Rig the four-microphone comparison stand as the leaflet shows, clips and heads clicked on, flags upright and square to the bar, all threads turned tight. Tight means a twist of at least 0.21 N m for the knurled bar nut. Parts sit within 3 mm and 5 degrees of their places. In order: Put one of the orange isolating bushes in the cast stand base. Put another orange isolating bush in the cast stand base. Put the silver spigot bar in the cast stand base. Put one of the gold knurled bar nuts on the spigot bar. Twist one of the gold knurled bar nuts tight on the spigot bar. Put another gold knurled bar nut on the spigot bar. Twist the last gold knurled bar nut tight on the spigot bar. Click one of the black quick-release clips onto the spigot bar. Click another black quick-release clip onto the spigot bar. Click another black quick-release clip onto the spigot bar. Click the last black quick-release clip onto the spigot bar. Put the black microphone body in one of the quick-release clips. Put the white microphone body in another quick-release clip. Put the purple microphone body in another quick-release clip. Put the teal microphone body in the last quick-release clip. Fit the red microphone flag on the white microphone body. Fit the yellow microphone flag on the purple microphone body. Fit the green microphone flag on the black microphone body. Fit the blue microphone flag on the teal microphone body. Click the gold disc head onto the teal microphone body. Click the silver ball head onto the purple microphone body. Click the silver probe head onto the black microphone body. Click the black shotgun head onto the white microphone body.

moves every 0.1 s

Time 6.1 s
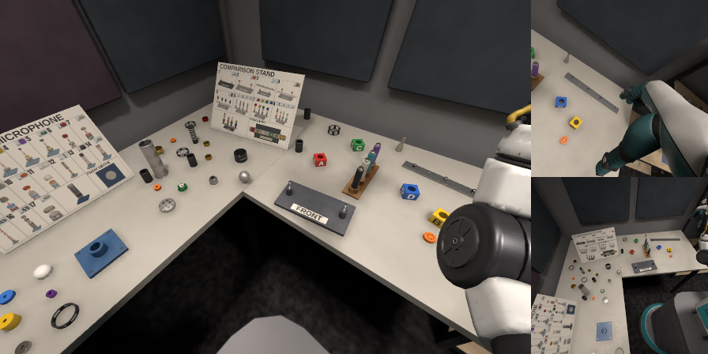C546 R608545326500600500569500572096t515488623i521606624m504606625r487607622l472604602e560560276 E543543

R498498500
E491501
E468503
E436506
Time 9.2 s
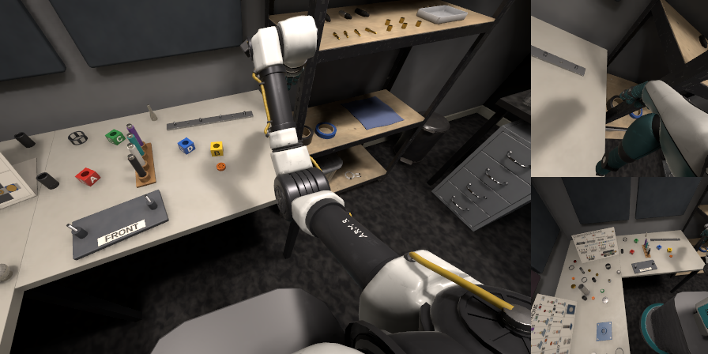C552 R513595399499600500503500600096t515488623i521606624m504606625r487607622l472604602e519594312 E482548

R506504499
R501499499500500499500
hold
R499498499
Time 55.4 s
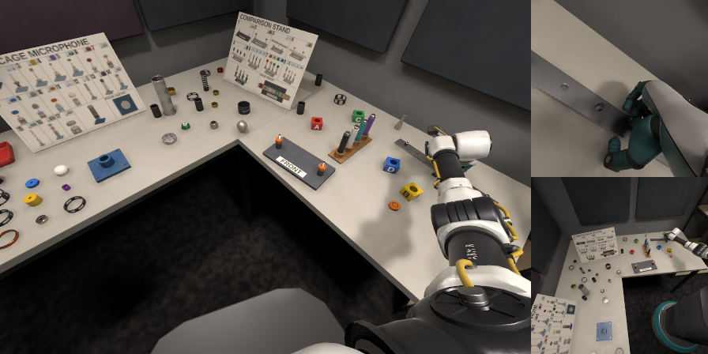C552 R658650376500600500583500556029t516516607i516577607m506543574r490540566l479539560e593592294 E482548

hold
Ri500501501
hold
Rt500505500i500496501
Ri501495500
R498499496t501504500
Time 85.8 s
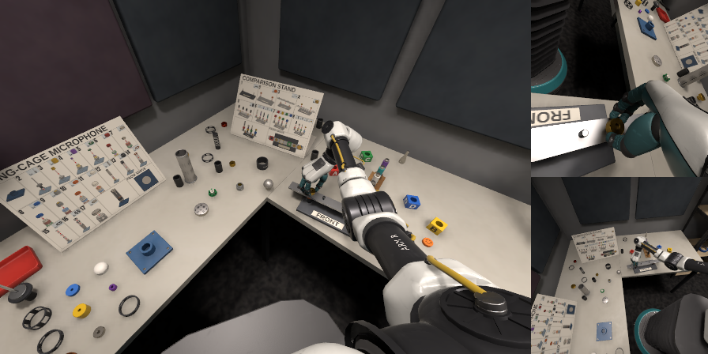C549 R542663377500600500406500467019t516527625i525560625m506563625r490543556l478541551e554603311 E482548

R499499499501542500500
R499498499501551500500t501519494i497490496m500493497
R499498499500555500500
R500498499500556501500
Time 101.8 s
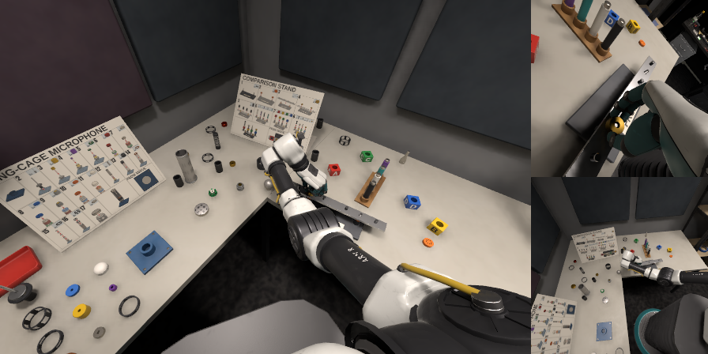C549 R543663377500600500594500465020t515529624i524563625m506564625r490543556l478541551e524609306 E482548

hold
R500497498500499500500t502511497i499495498m500495498
R500496498500498500500t500503500i500499500m500499500
R500495499500495500500t499499500i500502500m500502500
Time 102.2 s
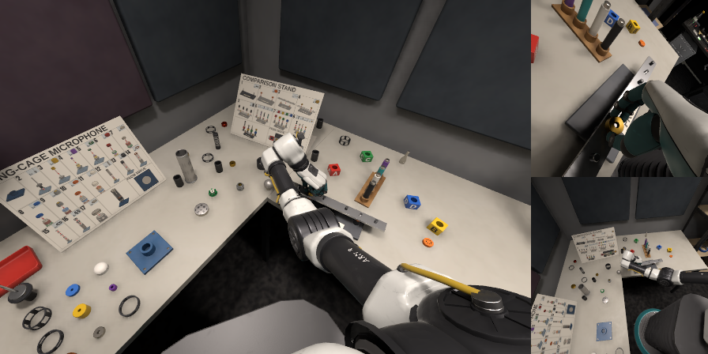C549 R543663377500600500594500466021t516528624i524564625m507564625r490543556l478541551e524610306 E482548

R499494499500489500500t499497500i500504500m500504500
R499495499500471500500t499495500i500507500m500507500r500499501l500500501
R499497498500453500500t500494499i500507500m500507500r500498504l500500503
R499499498500442500500t500496500l500499503
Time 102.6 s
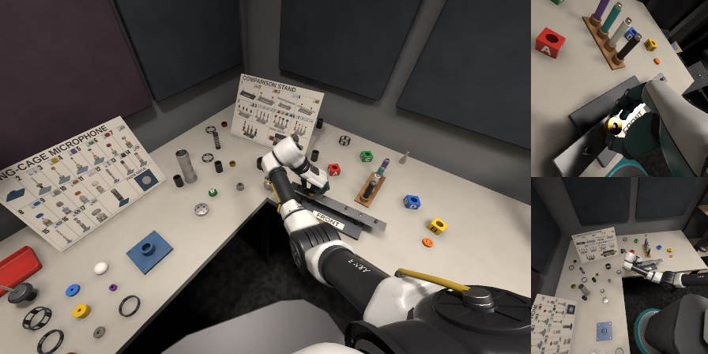C549 R543662377500600499600500498033t515522625i524570625m507570625r490542557l478541552e526617298 E482548

R499499498501439500500m500502500r500499506l501498505
R500498499501438500500i499501500l500499503
R500498499501437500500t500501500r500500502l500500503
R500498500501438500500r500500502l500500502
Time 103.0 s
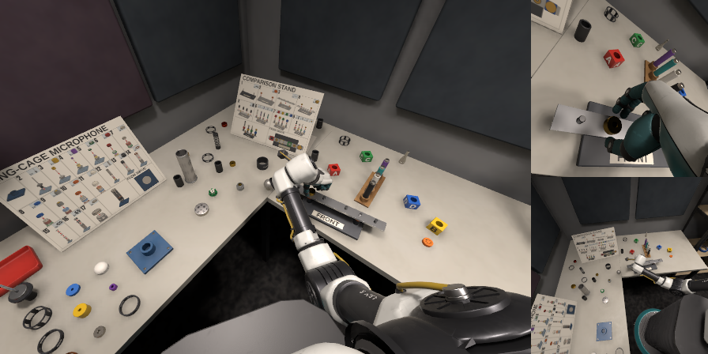C549 R543662378500600499570501571037t515521625i524572625m507573625r490541563l478540557e535628282 E482548

R499499499501438500500r500500502
R499498499501439500500
R499498499500440500500r500500502l501500501
R499498500500441501500
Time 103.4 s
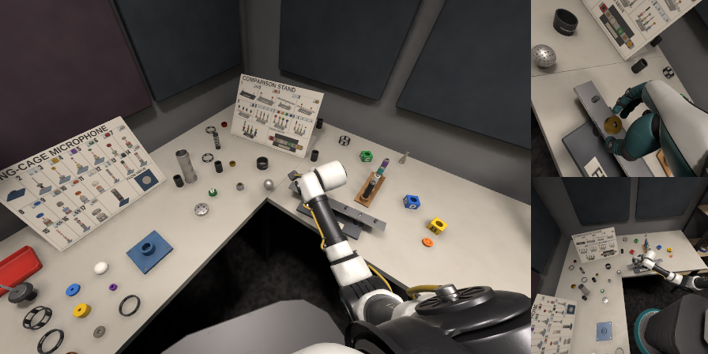C549 R542662378501600500497500600036t515521624i523572625m507573625r490541565l478540558e554629276 E482548

R499499500500441501500r500499501
R499498500500442501500l500499501
R499498500500443501500
R499498500499443501500
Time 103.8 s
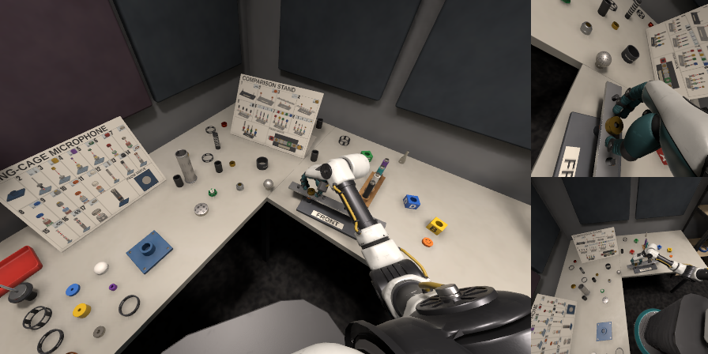C549 R542662378502600501429501570036t515521624i523572625m507573625r490540566l479539559e568621284 E482548

R499497500499444501500
R499497500499444501500
R500497500499446501500
R499498499499449501500
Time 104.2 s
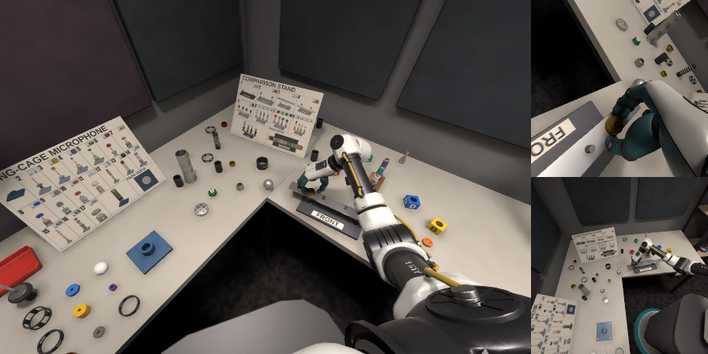C549 R542662378501600501400501505036t515521624i523572625m507573625r490540566l478539560e563612300 E482548

R498499499499459501500
R498500498499470500500
R499500497499484500500
hold
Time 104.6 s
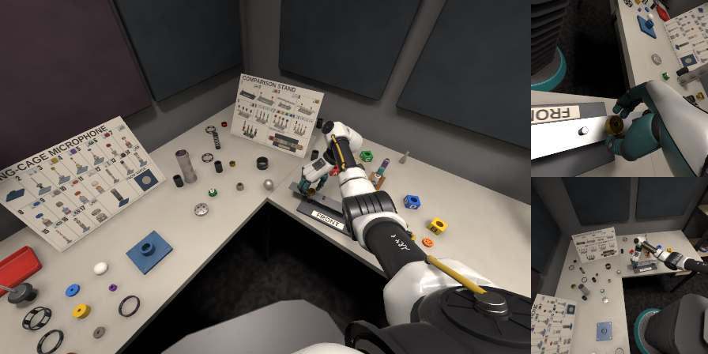C549 R542663378500600501407500463036t515521624i523572625m507573625r490540566l478539560e553602313 E482548

hold
hold
hold
Rt500505500i500496500m500495500
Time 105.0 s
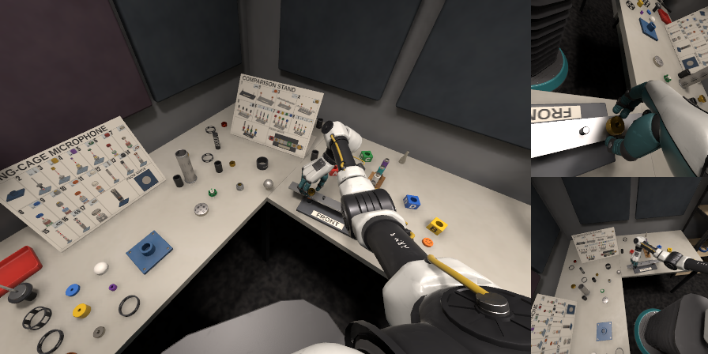C549 R542663378500600500407500462036t515521624i523572625m507573625r490540566l478539560e552601313 E482548

hold
Rt500505500i500496500m500495500
Rt500505500i500496500m500495500
Ri500496500m500495500
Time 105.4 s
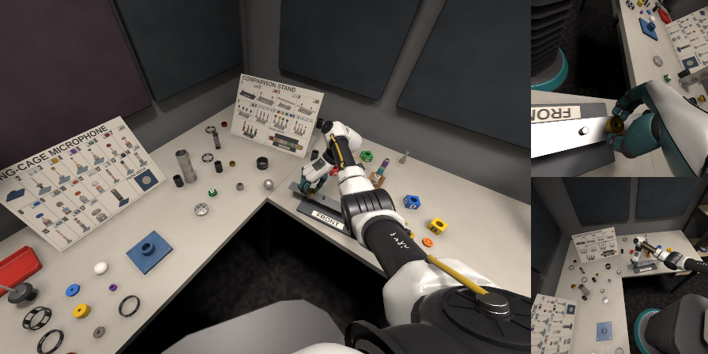C549 R542663378500600500407500462026t515526625i523568625m507567625r490540566l478539560e552601313 E482548

Rt500499500i500496500m500495500
Rt500499500i500496500m499500500
Rt501505499i500499500m500498499
Rt501513497i500497499m500496498r500501498l500501498
Rt501515496m500494497r500500497l501500497
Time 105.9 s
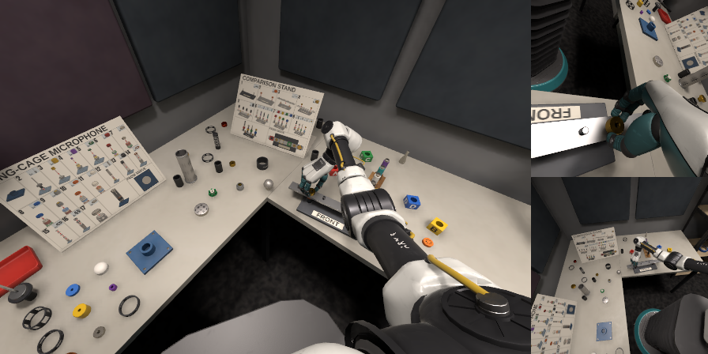C549 R542663378500600500407500462022t515528624i524565625m507564625r490540565l478539559e552601313 E482548

R500498499500507499500i499496499l501501497
R499498498500520499500i499495499m499493498r500500497l501501497
R500498498500534500500r500500497
R500498498501545500500i499494498l500500498
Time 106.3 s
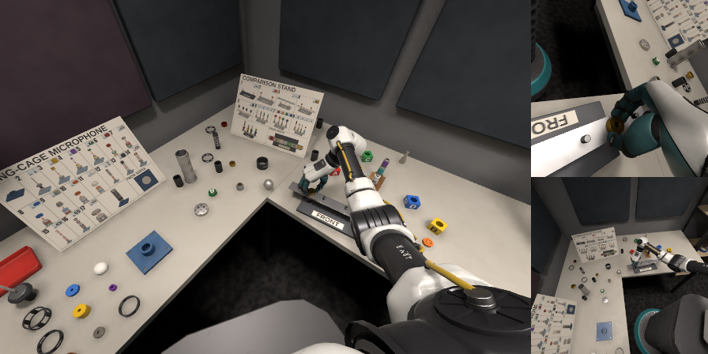C549 R542663378501600500400501491021t515529624i524565625m506564625r490540561l479540555e558607307 E482548

R499498498500552501500t502515496i499493498m500492497r500500497l500500498
R499498498501554501500t502516496i499492498m500491497l500500498
R499498499501555501500t502517495m500491496r500501497l500501498
R499498499501556500500l500501498
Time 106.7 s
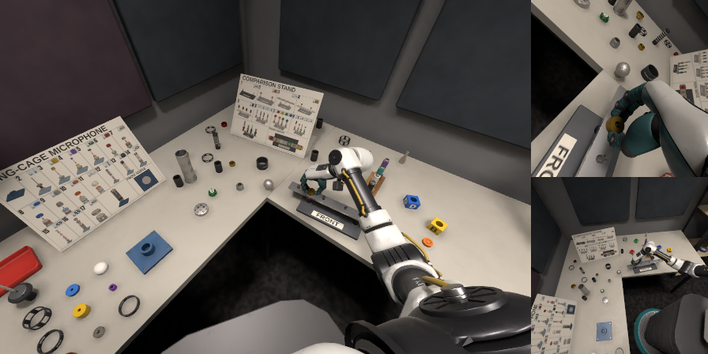C549 R542663378500600500418500558021t514529624i524565625m506564625r490541558l479541553e568618289 E482548

R499498499500556500500
R499498499500557500500r499501499l500501499
R499498499500558499500
R499498499501560499500
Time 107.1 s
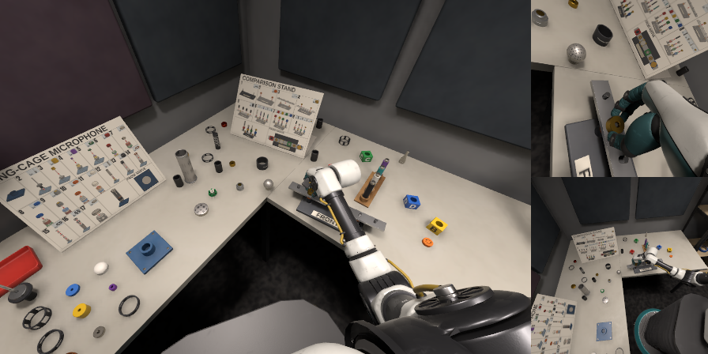C549 R542663378499600499480501598020t514529624i524565625m506565625r490542557l478542551e561627277 E482548

R499497499500561499500t503516495i499492497r500501499l500500499
R499497499500562499500
R499498499500562498500
R499497499500562498500
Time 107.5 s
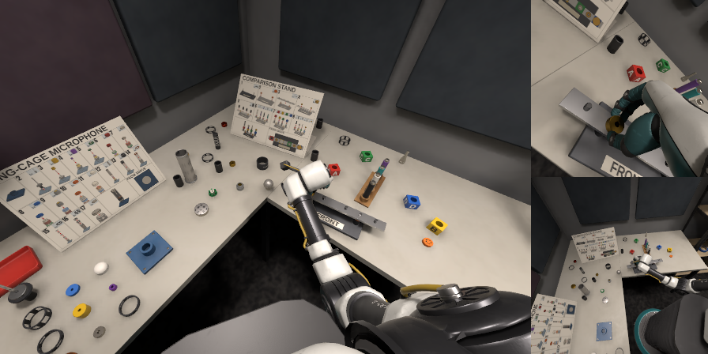C549 R542663378499600500556500583020t516529624i524565625m506564625r490542556l478542551e541630277 E482548

R499497499499562499500
R499497500499563499500
R500497500499563499500
R500497499499562499500
